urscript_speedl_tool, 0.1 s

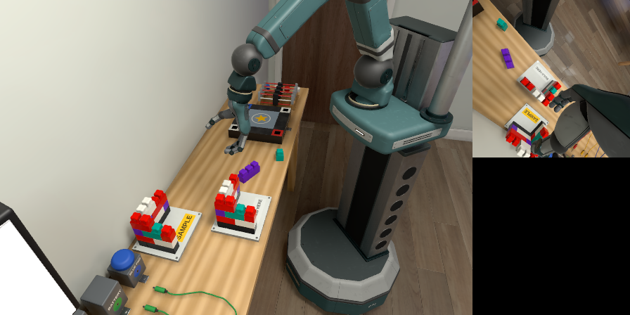R -79 514 725, -76 64 8, 59 74 -32, 71, tips 15 4 124, 21 90 125, 4 90 125. Base. Camera 845, -4 63 77, 100 6 0

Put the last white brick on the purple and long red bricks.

speedl(in_tool([0.001, 0.007, -0.002, 0.00, 0.00, 0.00]), a=5)
rq_move(67)
set_thumb([0.000, 0.000, 0.000])
set_index([0.000, 0.000, 0.000])
set_middle([0.000, 0.000, 0.000])
set_base([0.000, 0.000, 0.00])
